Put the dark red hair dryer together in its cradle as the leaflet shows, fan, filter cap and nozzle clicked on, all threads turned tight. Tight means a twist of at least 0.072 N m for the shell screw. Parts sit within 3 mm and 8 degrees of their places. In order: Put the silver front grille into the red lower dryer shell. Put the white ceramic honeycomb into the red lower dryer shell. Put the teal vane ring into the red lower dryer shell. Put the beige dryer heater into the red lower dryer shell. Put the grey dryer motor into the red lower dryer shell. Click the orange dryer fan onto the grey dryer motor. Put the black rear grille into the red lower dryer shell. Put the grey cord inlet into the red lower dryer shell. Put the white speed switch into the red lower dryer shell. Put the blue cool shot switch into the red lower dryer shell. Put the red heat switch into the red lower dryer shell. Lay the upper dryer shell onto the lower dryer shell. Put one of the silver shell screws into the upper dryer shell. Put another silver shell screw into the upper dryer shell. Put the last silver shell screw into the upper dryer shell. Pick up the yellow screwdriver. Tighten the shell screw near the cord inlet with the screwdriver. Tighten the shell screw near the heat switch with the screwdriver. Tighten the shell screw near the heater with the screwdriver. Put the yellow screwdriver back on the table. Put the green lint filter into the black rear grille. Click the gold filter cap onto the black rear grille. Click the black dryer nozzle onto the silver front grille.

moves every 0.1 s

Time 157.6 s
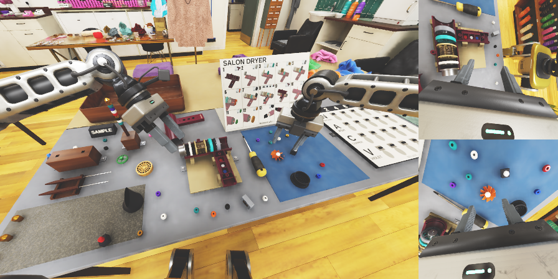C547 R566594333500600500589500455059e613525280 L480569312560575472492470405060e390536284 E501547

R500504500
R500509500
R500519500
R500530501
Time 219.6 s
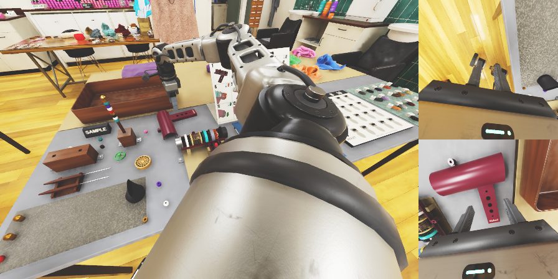C547 R456595395500600500459500591066e516525356 L410586232500600500520500598027e404512163 E436547

R501515500
R501526500500499500500
R501534500
R501533499
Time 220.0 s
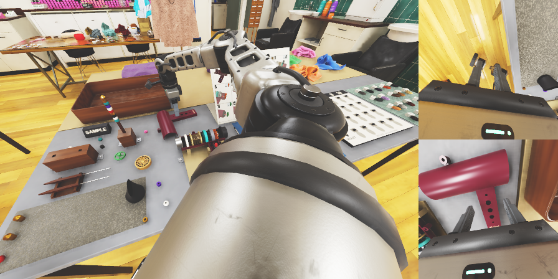C547 R457605395500600500458500591066e514529356 L410586232500600500520500598027e404512163 E436547

R501526499
R500516500
R500509500
hold
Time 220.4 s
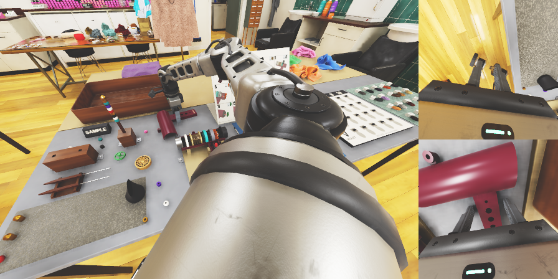C547 R457613395500600500458500591066e512532356 L410586232500600500520500598027e404512163 E436547

hold
R500500500500500500460
R500500500500500500460
R500500500500500500460
